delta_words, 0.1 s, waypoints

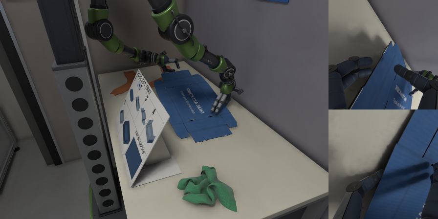R 293 607 968, -10 99 -10, -67 -15 -73, 85, tips 0 -3 143, 12 99 132, -12 99 132. L 61 506 1259, 80 60 5, 54 -68 -49, 40, tips 0 29 129, 12 -28 130, -12 -28 130. Base. Camera 625, -2 53 85, 100 4 0

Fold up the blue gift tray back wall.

R down 1 tipaway 0 open 1t500500499i500500500m500500500 L right 0 tipleft 1 close 1t500499500i500500500m500500501 B500499500
